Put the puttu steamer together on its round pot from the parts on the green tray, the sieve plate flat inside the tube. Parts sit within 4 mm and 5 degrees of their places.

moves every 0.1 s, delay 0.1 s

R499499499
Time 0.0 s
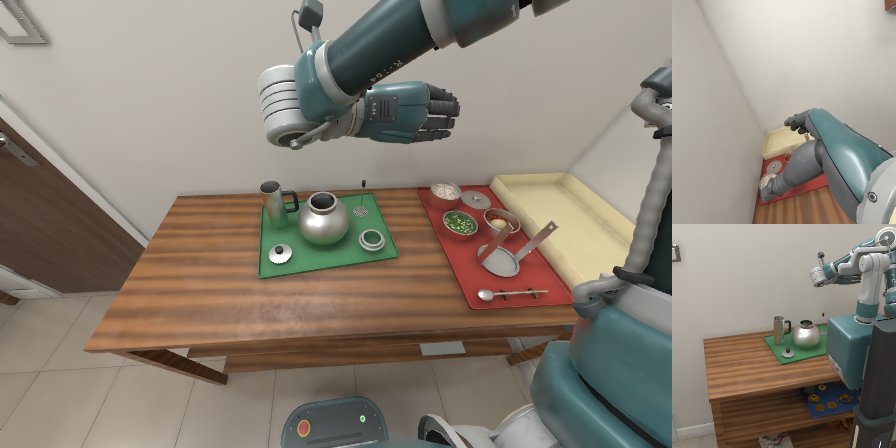C549 R533540349549543576587474459096t515488623i521606624m504606625r487607622l472604602e545486288

Rm500498500
Ri498500500m500481499r500489501l500498501
R499500498i496500500m500456485r500458494l502476507
Ri495500500m502446462r502437467l506446496
Rm502461457r503451448l507440468
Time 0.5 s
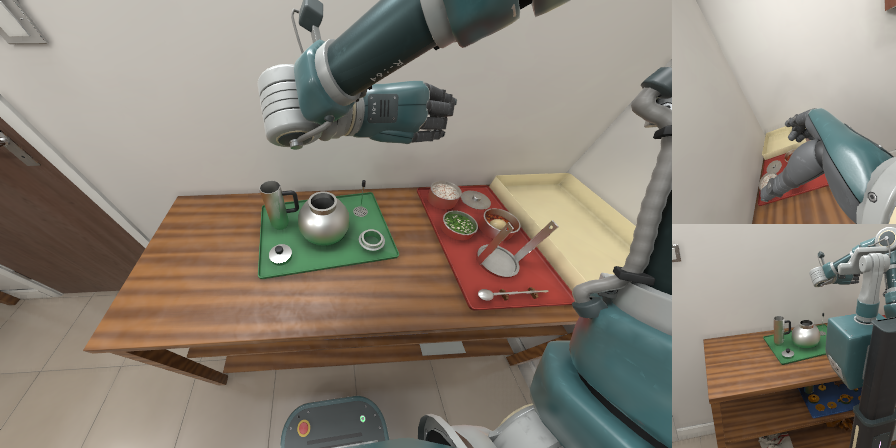C549 R533540349549543576587474459080t515488623i517606624m504560608r488560612l475575609e545486288

Ri498500500m502484470l505463455
Rl501490466
Rm500499494
Ri500499500m500500496r500501495l500501494
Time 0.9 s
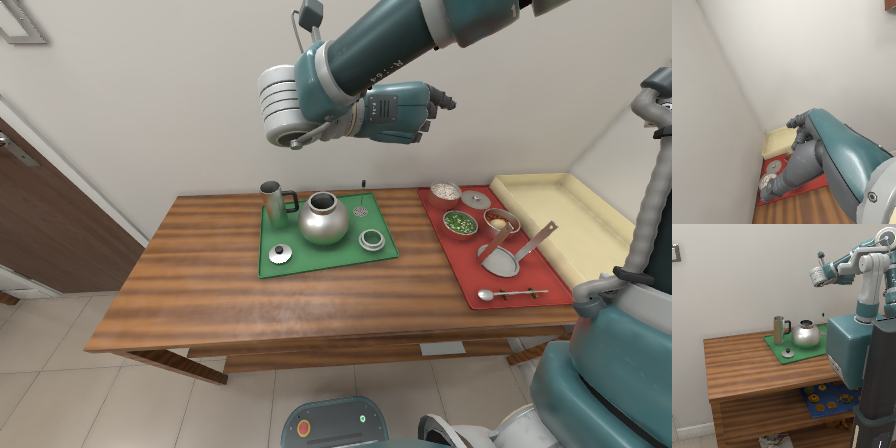C549 R533540349549543576587474459072t515488623i515605624m506544577r490539570l478538563e545486288

R499501500499498499500t500506501i500494501
R498504502497496498500t500511501i500489501
R498509505495492497500t500512501i500486501
R498514508493488496500t500513500i500486500
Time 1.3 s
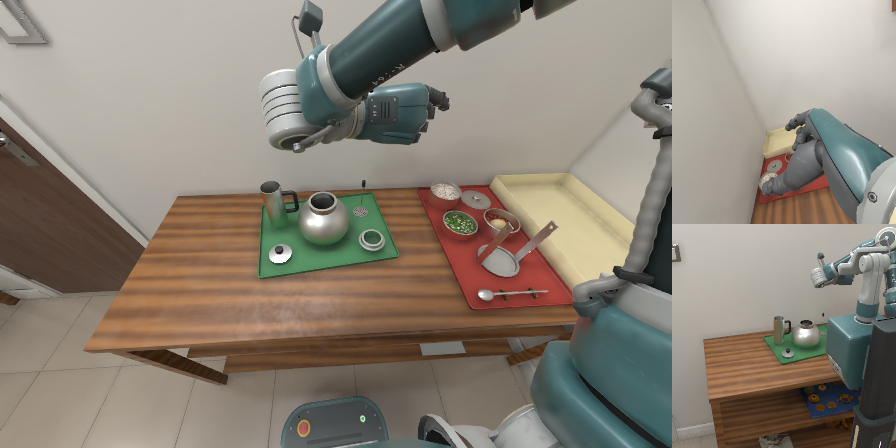C549 R533541350547544576588471463059t515496624i515596625m506544575r490540566l479539560e545487288

R498517510491485495500t500512500i500487500
R497518511490485494500t500513500i500487500
R497518512490484494500t500513500i500488500
R497518512490484494500t500511500i500488500
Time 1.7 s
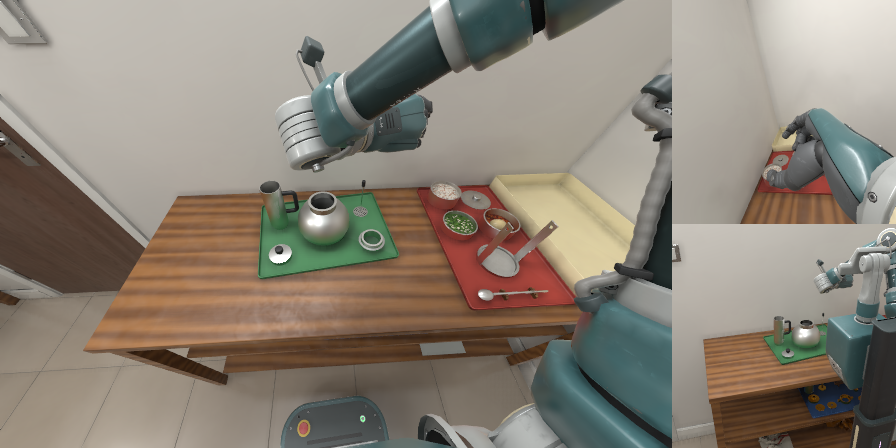C549 R532550356533553579591460489031t515514624i515576625m506544575r490540566l479539560e549488290

R497517511491484494500t500509500i500495500
R497517511491484494500t500509500i500496500
R497518512490484494500t500502499i500495499e516508506
R497518512490485494500t501516496i502479495m500500497r500500498l500501498e526515511
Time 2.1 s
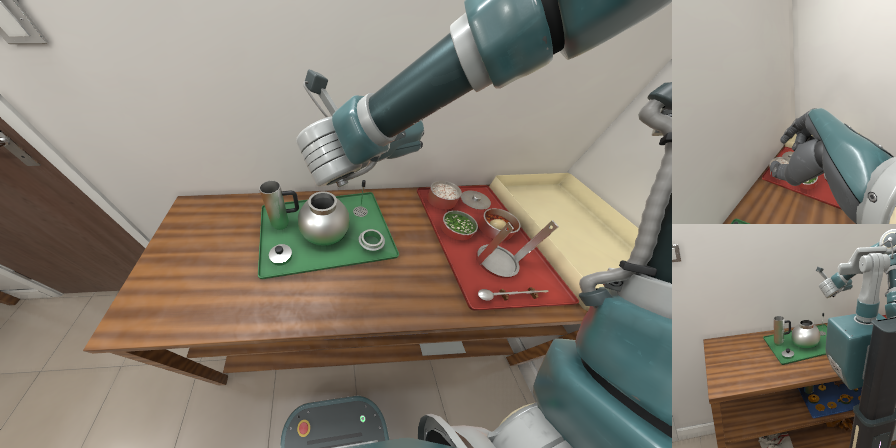C549 R530558361519561576587453516017t515524624i516569625m506544574r490540566l479539560e554490291

R498518512490485494500t500502500i500498500m500499500r499500500l500501500e533522514
R498518512490484494500t501511498i501493498m500500499r500500499l500500499e536526513
R497517512491484494500t499495502i498509502m500500501r500500501l500500501e536527511
R496517512491484494500e535528509
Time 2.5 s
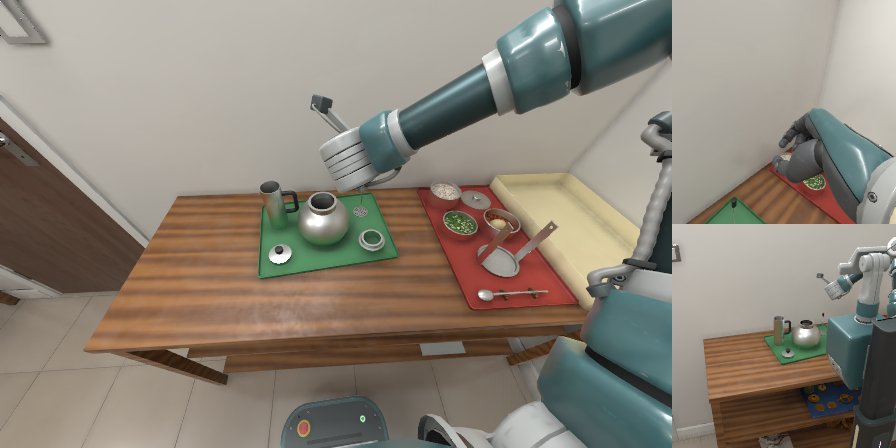C549 R529565366510570571578450539004t516533623i517559623m506543573r490540565l478539559e564497295

R496518513491484494500m500500501e532529508
R497518513490484495500e531531506
R497518513490484495500e531531504
R497518512491484494500e528532503
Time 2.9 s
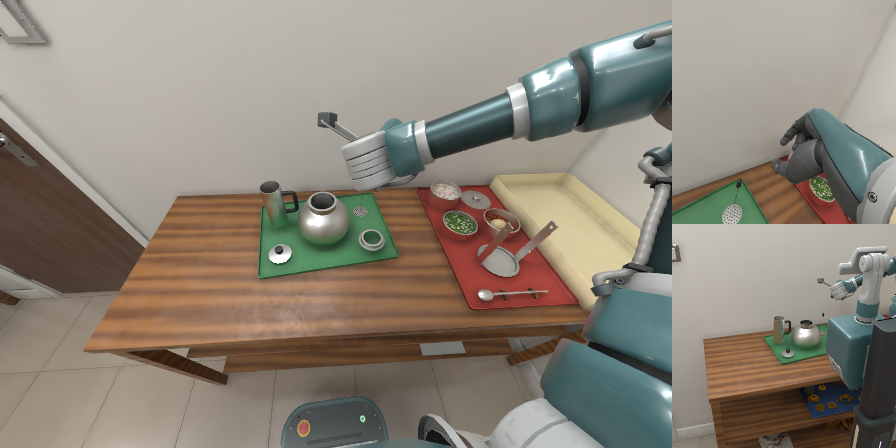C549 R527574372500580560560452564013t515527625i515566625m506544574r490540566l478539560e580512299

R497518512491484494500e524530502
R497517513491484494500e520525500
R496517513490484495500e516523500
R496518513490484494500e511518501
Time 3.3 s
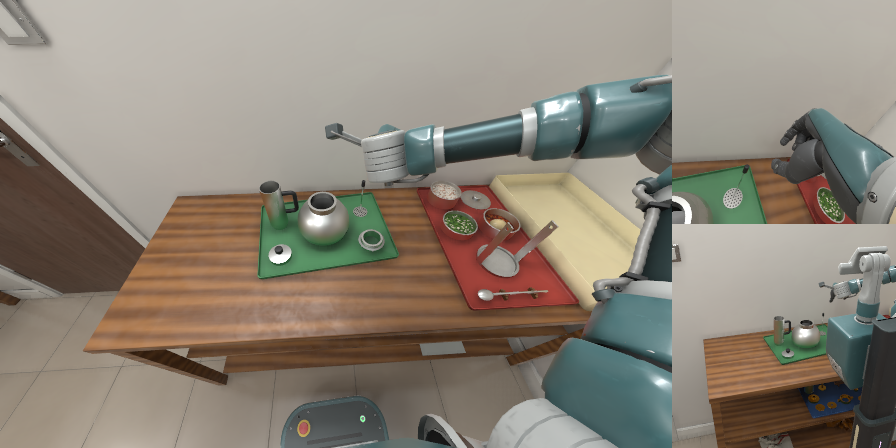C549 R526581377495587549542457580013t515527625i515566625m506544574r490540566l478539560e587520299

R496518513491484494500e507516502
R496517513491484495500e506516502
R496518513490485495500e502513504
R496517514491485494500e497506505
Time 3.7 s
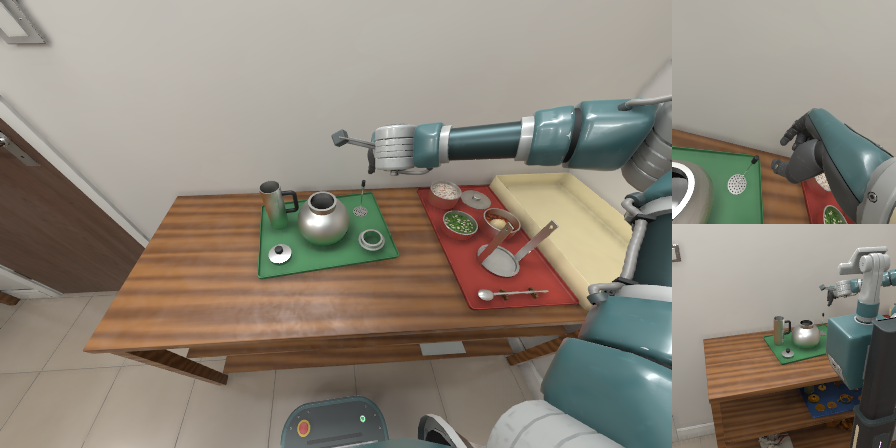C549 R525589382493594534519467593014t515527625i515566625m506544574r490540566l478539560e590527300

R495518514491484494500e495507507
R495518513491484494500e495511508
R496518512491485494500e493510509
R497517512491486495500
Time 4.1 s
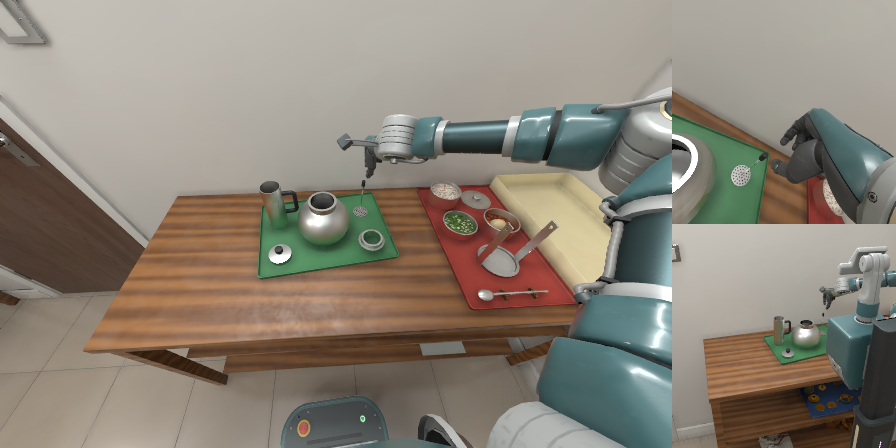C549 R523598388496598518493482598014t515527625i515566625m506544574r490540566l478539560e587531304

R497513510493488496500
R497509507495491497500
R498505503497495498500
hold
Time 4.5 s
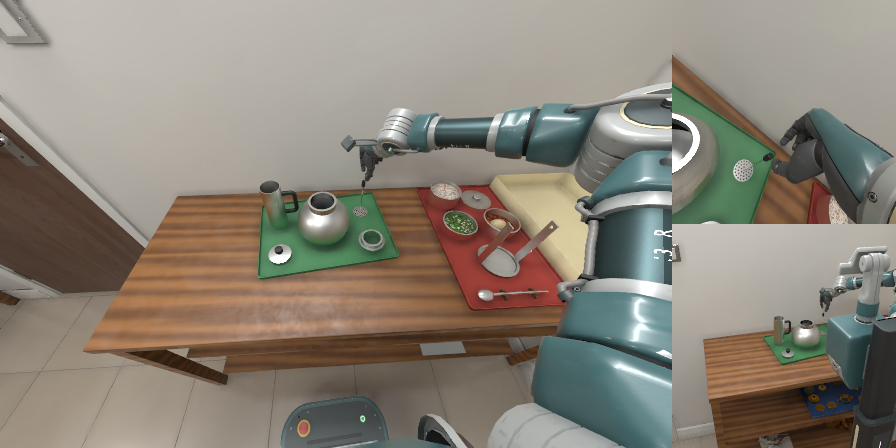C549 R522603392498600508479491597014t515527625i515566625m506544574r490540566l478539560e584532306

hold
hold
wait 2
R498499498
hold
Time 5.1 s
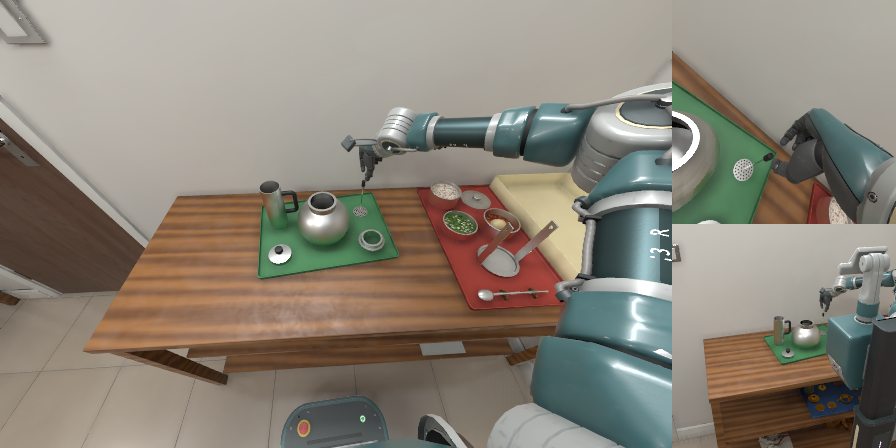C549 R522603392498600508479491597014t515527625i515566625m506544574r490540566l478539560e584532307

hold
R499499498
hold
R499501498
R499508499
R498516499
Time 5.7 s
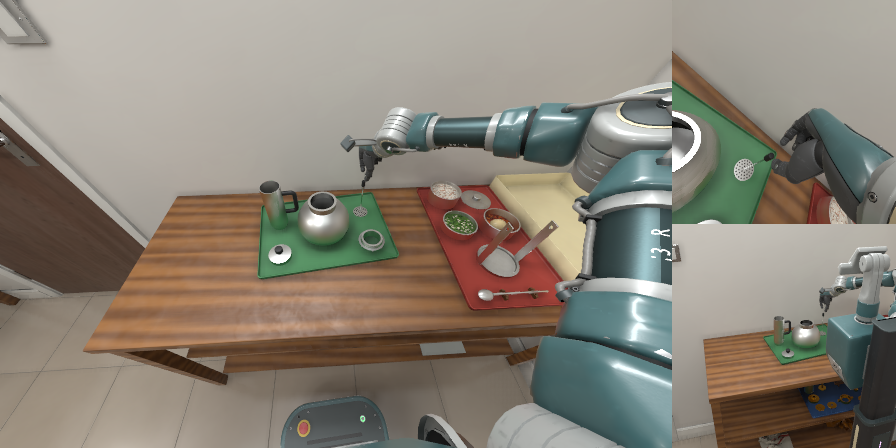C549 R522603391498600508479491597014t515527625i515566625m506544574r490540566l478539560e584533307

R498519499
R499515499
R499508498
hold
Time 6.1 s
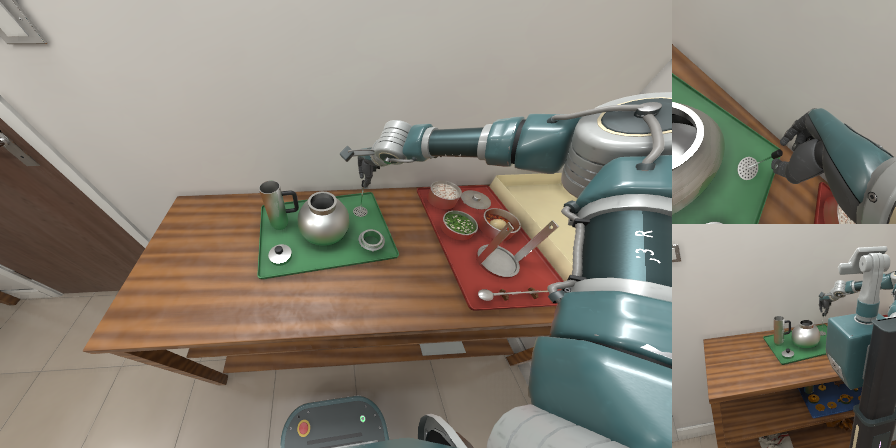C549 R522610391498600508479492597014t515527625i515566625m506544574r490540566l478539560e583536308

R499499499
hold
Rt500505500i500498501
Rt500506500i500496501
Rt500506500i500495500
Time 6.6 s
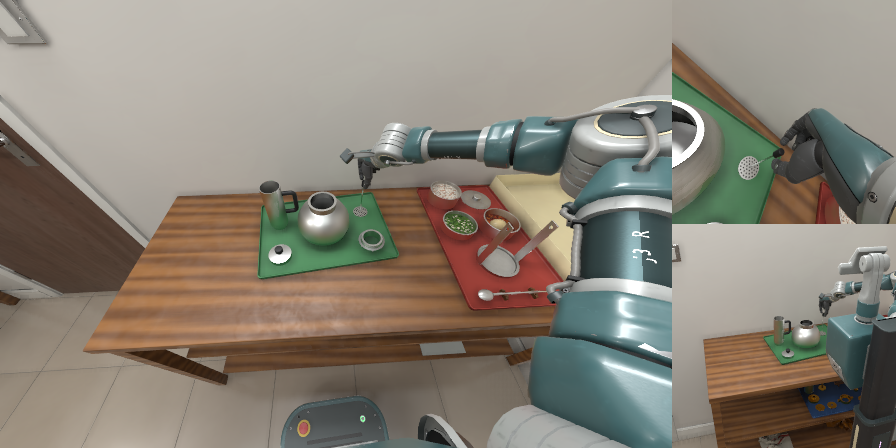C549 R522610391498600508479491597011t515529625i515566626m506544574r490540566l478539560e583536308

Rt500505500i501493500
Rt500505500i501493500
Rt500505500i501494500
Rt500502499i500497499
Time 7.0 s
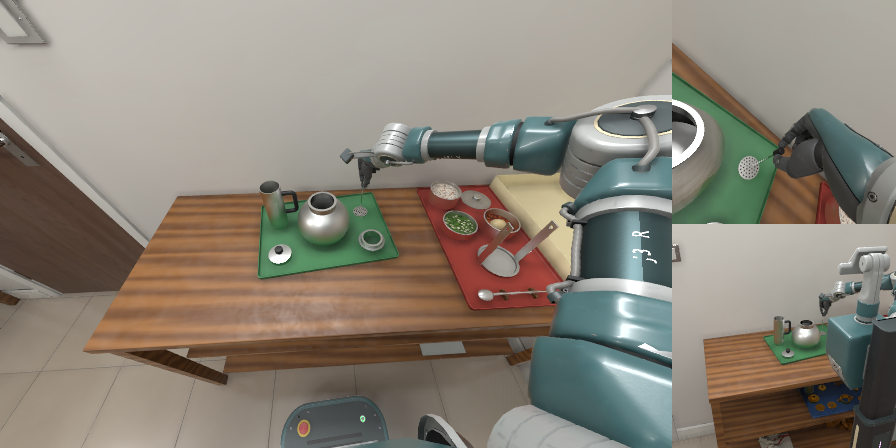C549 R522610391498600508479491597002t515534625i516559626m506544574r490540566l478539560e583536308

Rt501507497i501492497m500500499r500500499l501500499
Rt501512495i502487495m500500497r500500497l501500497
Rt502515495i503485495
Rm500500497r500500497l501500497
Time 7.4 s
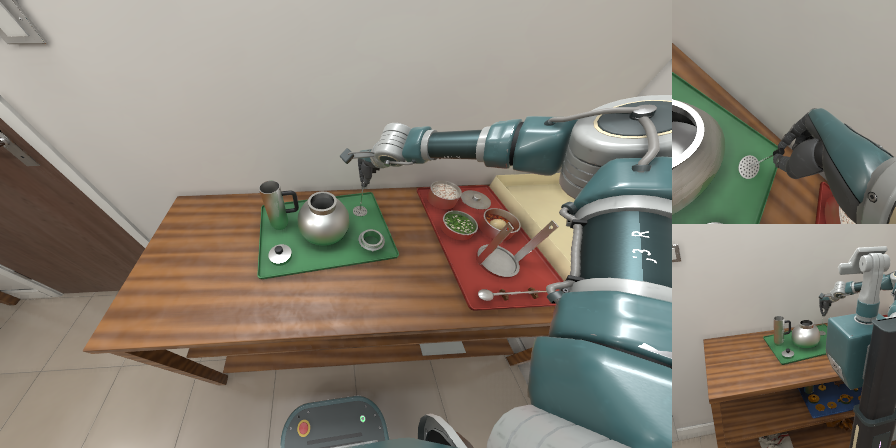C549 R522610391498600508479491597000t515535624i516557626m506544572r490540564l479539558e583536308

Rm500500497r500500497
Rm500500497r500500497l500500498
Ri501486494m500500497r500500497l500500498
R499497498
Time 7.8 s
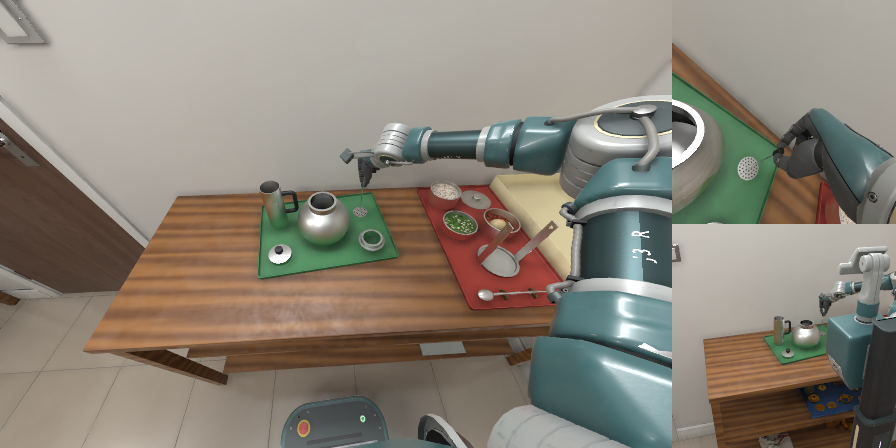C549 R522610391498600508479491597000t515535624i517557626m506544569r490540561l479539555e583536308

R499489498m500500497r500501497l500501498
R499477499
R499463499m500500497l500501498
R498453498m500500497r500501498e500479493
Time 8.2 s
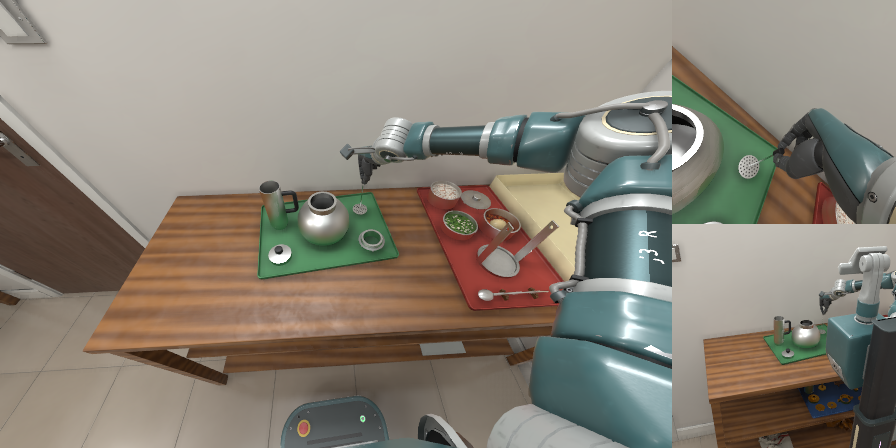C549 R522606391498600508479491597000t515535624i516557625m506544566r490541558l479540553e583534307

R496446498
R491446497
R479453494m500501499r499502499l500501499
R465462492
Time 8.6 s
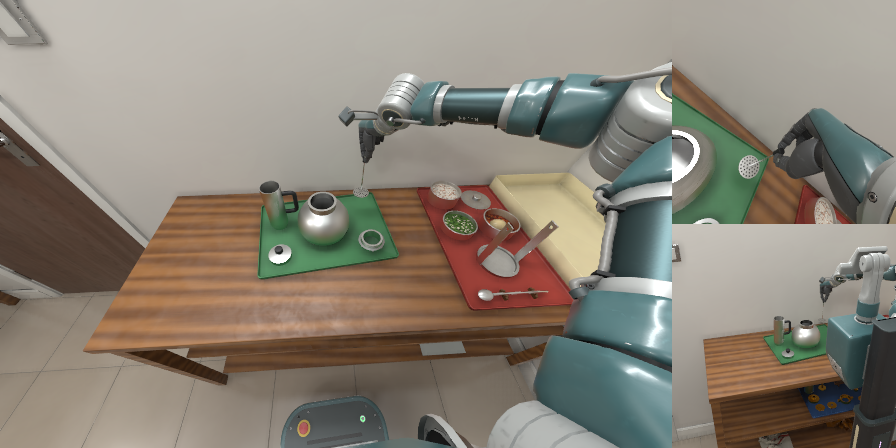C549 R520586391498600508479491597000t515535624i516557625m506544563r490542556l478541551e583525304

R453473489
R447481488e467484509
R446487487e464486509
R447487488e462487508
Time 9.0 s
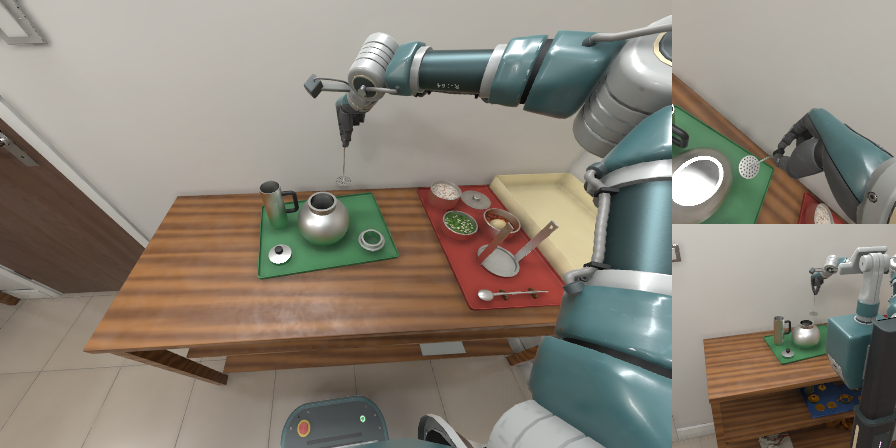C549 R503573387498600508479492597000t515535624i516557625m506545562r490543556l478542551e573518306

R447487488
R446487487
R446487487
R447488487
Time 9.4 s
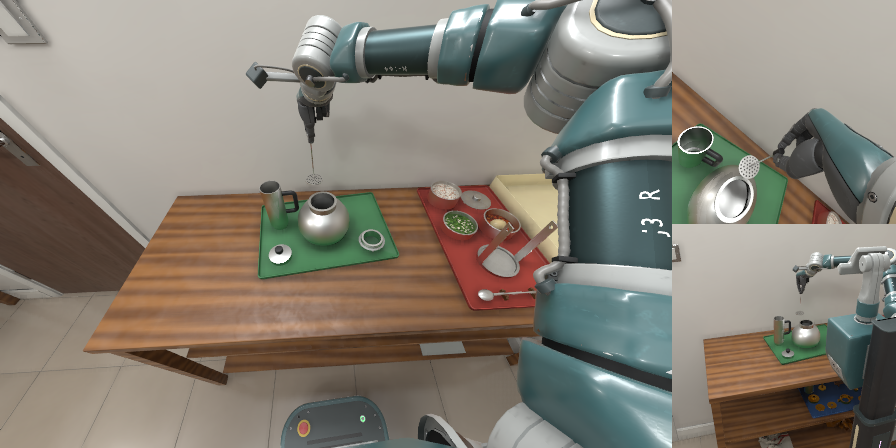C549 R482568383499600508479492597000t515535624i516557625m506545562r490543556l478542551e557513309

R449489488
R453491489
R461496490
R471501492
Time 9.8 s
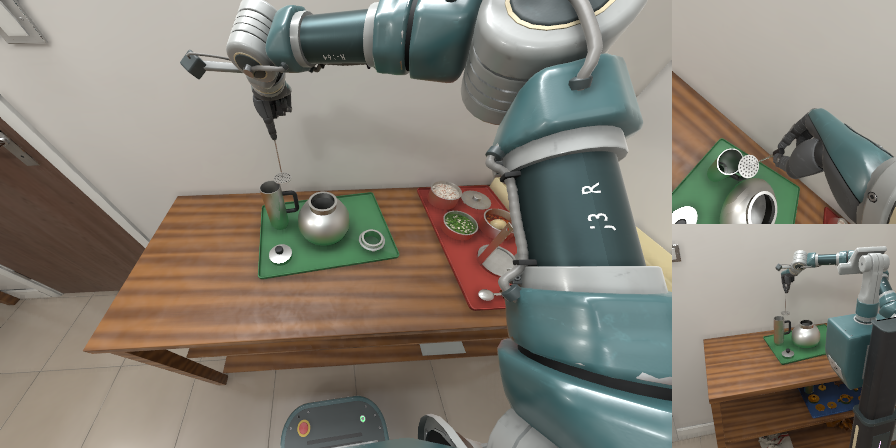C549 R461564379499600508479492597000t515535624i516557625m506545562r490543556l478542551e540512310

R482505495
R491506497
R497505499
R499503499
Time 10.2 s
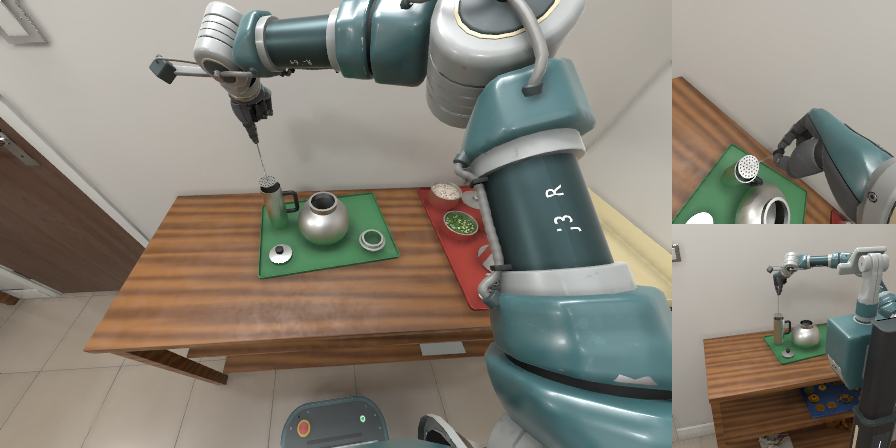C549 R453565377499600508479492597000t515535624i516557625m506545562r490543556l478542551e533513311

hold
hold
R500500499
R500503500498500499500
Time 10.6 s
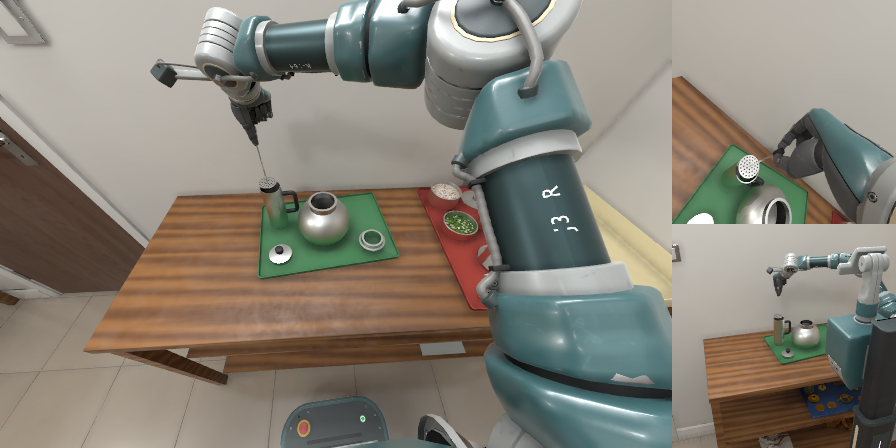C549 R452566377499600508479492597000t515535624i516557625m506545562r490543556l478542551e533513311

R501506501496500499500
R500512501497500499500
R500517501499500499500
R499527500e496509504
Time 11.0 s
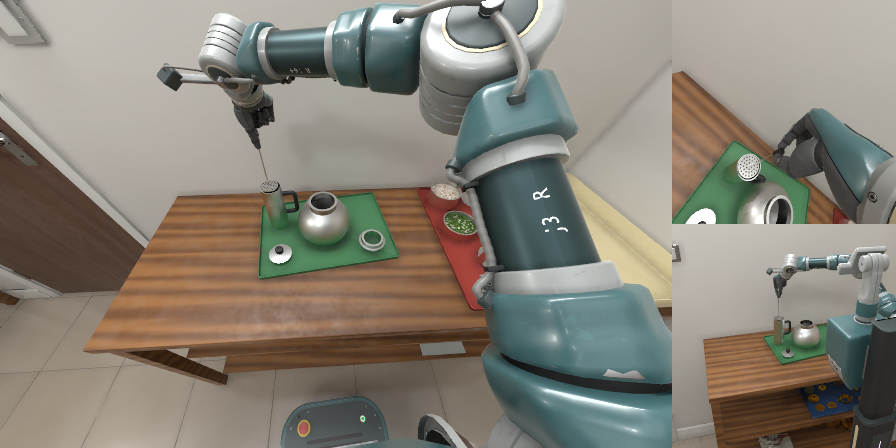C549 R453570378500600505479496598000t515535624i516557625m506545562r490543556l478542551e532515312

R499535499
R499543498
R500546499500500500500
R500547499
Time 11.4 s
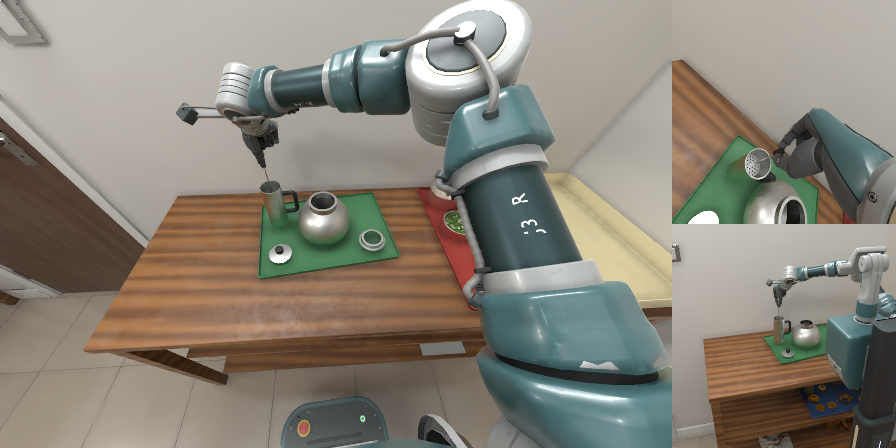C549 R453588378500600504479496598000t515535624i516557625m506545562r490543556l478542551e531522315

R500543498e500529511
R499533498
R500522499
R500510499
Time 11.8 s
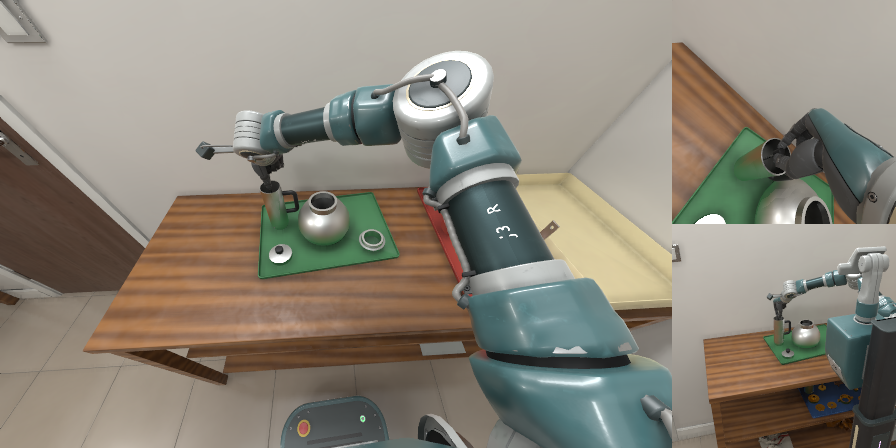C549 R453601378500600504479496598000t515535624i516557625m506545562r490543556l478542551e531529318

hold
hold
hold
R500504499
R500508499
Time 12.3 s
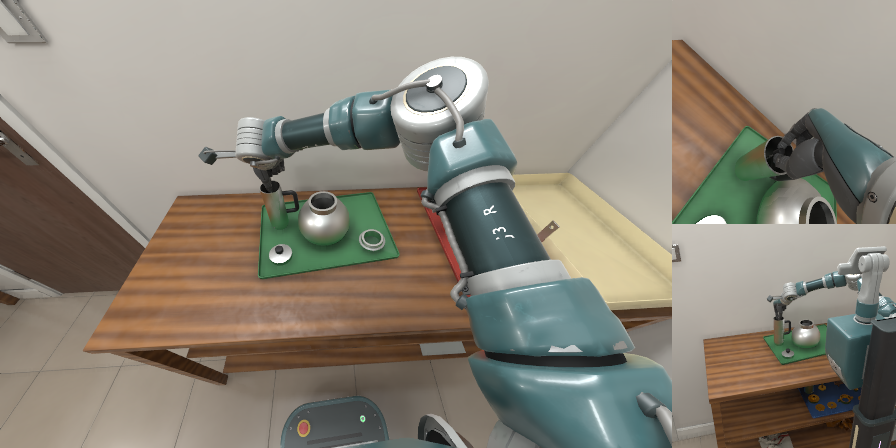C549 R453603378500600504479496598000t515535624i516557625m506545562r490543556l478542551e531531318

hold
R499502499
hold
hold
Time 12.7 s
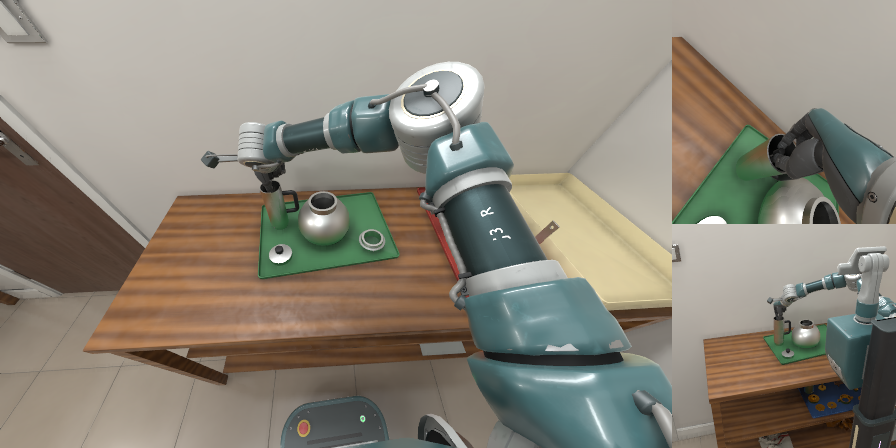C549 R453605378500600504479496598000t515535624i516557625m506545562r490543556l478542551e530532318

R500499499t502511497i502490497
R500497499t500504499i500497499
R500489499t500499500i500501500
R500480498500500501500t500499500i500501500
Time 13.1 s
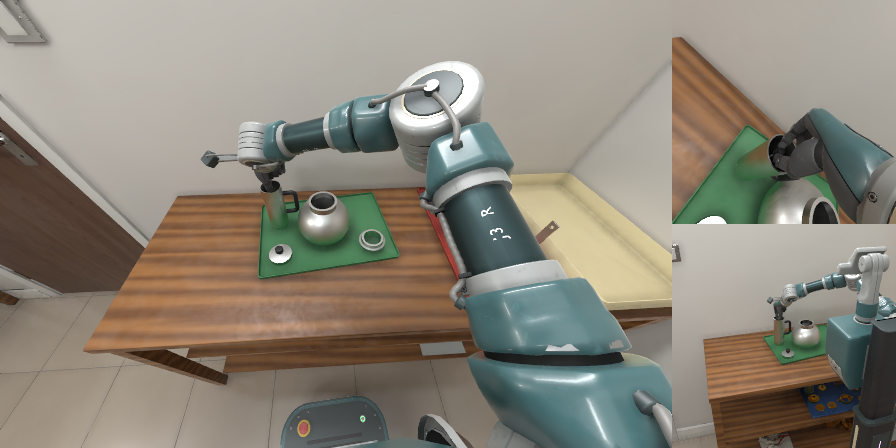C549 R453605378500600504479496598002t515535624i516558626m506545562r490543556l478542551e530532318

R506475497500502505500t500498500i500501500
R515476495499504509500t500498500i500502500
R533485491498505511500t500497500i499503500
R547496487498505511500t500498500i499503500m500499504r500498504l500499503
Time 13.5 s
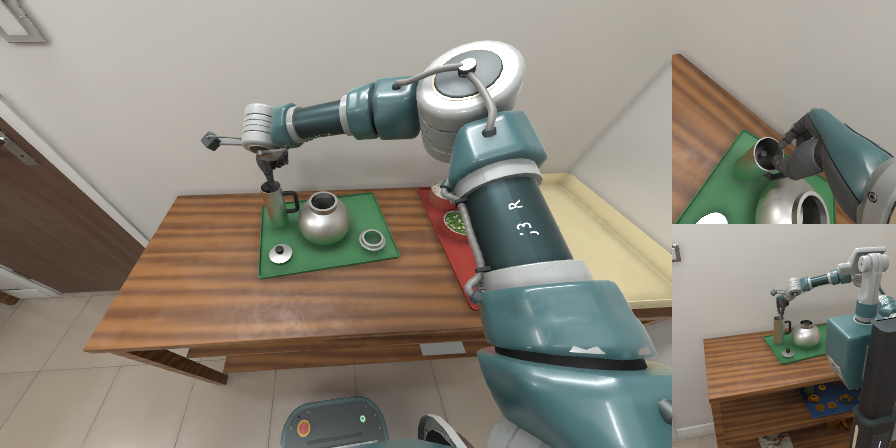C549 R457595377492600504483495598005t515532624i516560626m506545562r490543556l478542551e537527318

R554504485499504509500r500499504
R554507485499503507500i500501500m500499508r500498507l501498506
R553508485499502506500m500500505r500500504l501499503
R552508485499502506500m500500503r500501503
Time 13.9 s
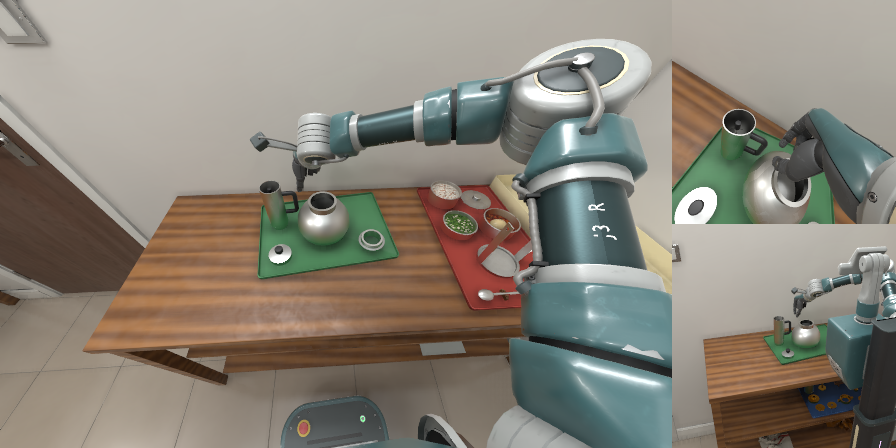C549 R481597370478598503490494599007t515531624i515562626m507543570r490541562l478540556e567527313

R552509485499502506500m500500502r500500502l500500502e553509479
R552511485498503506500m500500502r500500502
R552513485498503506500m500500502
R552516485499503507500m500500502r500499501l501500501
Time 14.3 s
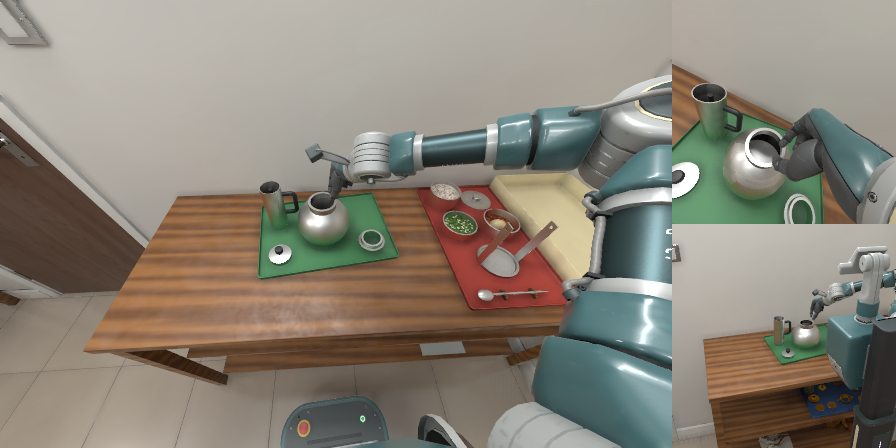C549 R500601365470595503493495600007t515531624i515562626m507543572r490541564l478540558e584530306

R550520486499504508500m500500502r500499501l501500501
R547525486498504509500
R543532488498504510500r500499501l500500501e537535464
R538537489499505511500e531534466
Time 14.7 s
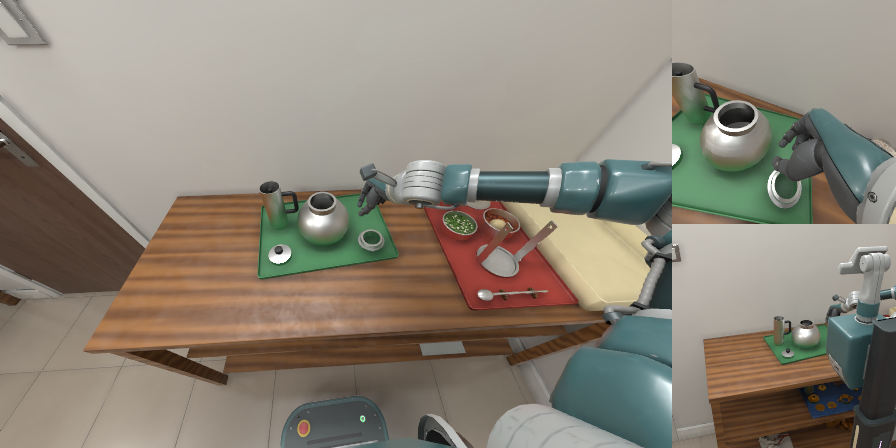C549 R522612359457590503500497600007t515531624i515562626m507543574r490540566l479540559e607544288

R530542491499505511500
R520542493499504511500
R510535496498503508500
R503524497499502505500
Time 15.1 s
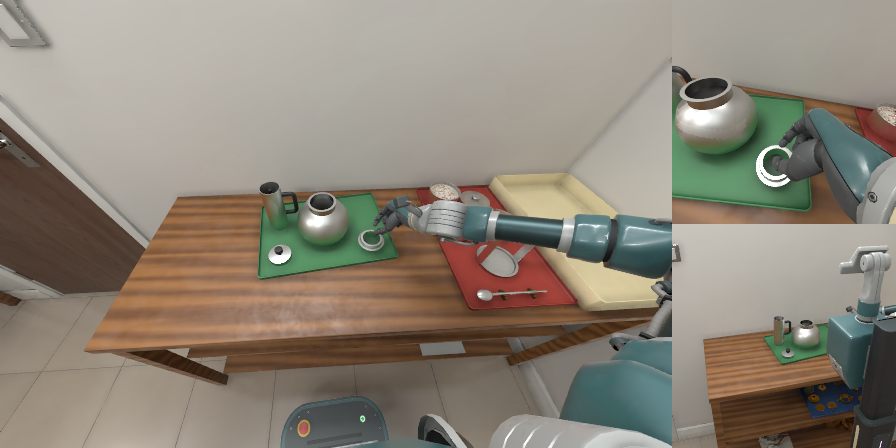C549 R531629357444583505507499600007t515531624i515562626m507543574r490540566l478539559e613556281

R499511499
R499504499500501501500
R499499499
hold
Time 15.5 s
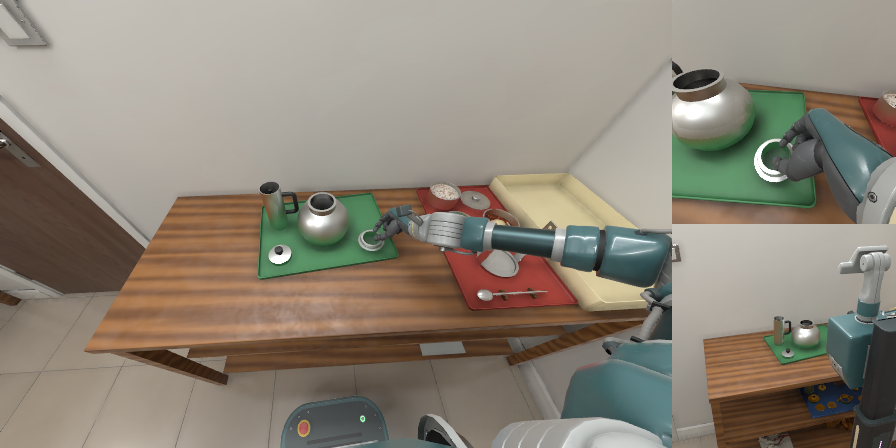C549 R531632357442582505508499600007t515531624i515562626m507543574r490540566l478539559e613558281

Rt500497500i500503500
Rt500492500i500509500
Rt500487500i499514500
Rt500484500i499517500
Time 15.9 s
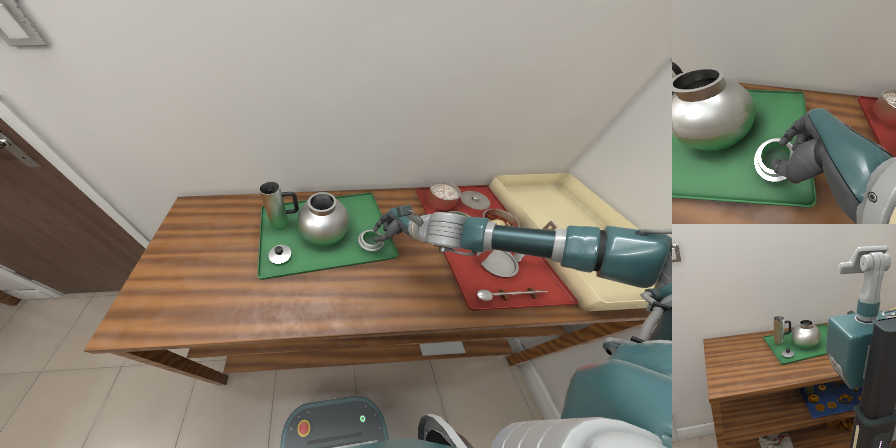C549 R531632357442582505508499600016t515525625i515568626m507544574r490540566l478539559e613558281

Rt500483500i500517500
Rt500482500i500517500
Rt500482500i500517500
Rt500482499i500516498
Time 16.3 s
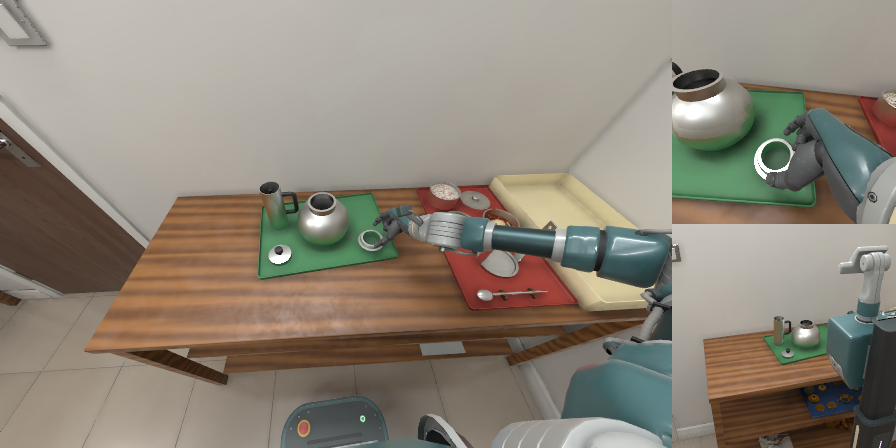C549 R531632357442582505508499600049t515504625i515591626m507544574r490540566l478539559e613558281

Rt500487498i500511497
Ri501505498
hold
R498502500t500505501i500496500
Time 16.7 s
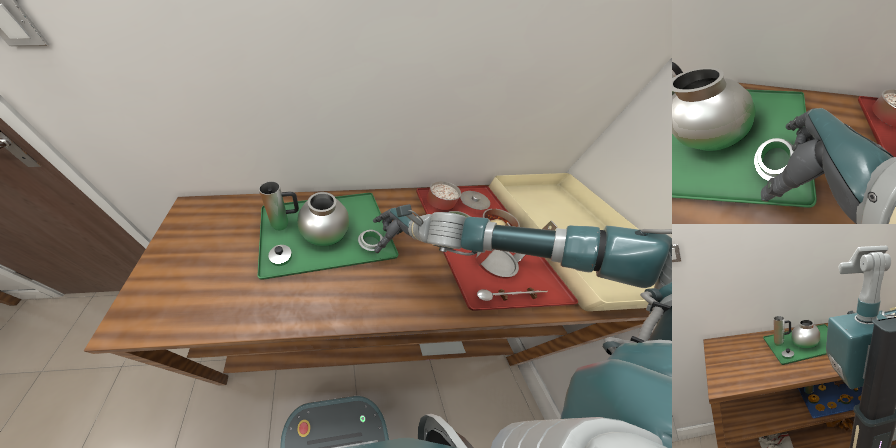C549 R531632357442582505508499600070t515488623i515601625m507544574r490540566l478539559e613558281

R495510500t500511501
R492516501t500508501
R493518500t500506500
R496514500t500504500
